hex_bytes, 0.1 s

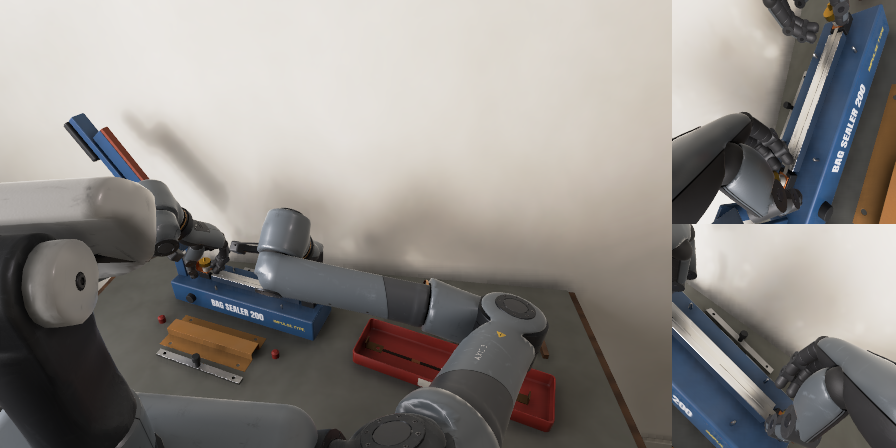R -83 565 646, -1 100 -1, 21 1 98, 31, tips 16 22 124, 26 69 124, 6 69 124, -13 40 67. L -292 564 697, -28 95 11, -75 -15 -65, 31, tips 17 -24 124, 26 -70 125, 6 -74 126, -13 -40 67. Camera 673, -1 55 84, 100 2 0

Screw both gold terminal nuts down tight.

7C17A27FC800800802B7A8008008008008008008008008008008008007B2798802800800802B7A800800800800800800800800800800800800
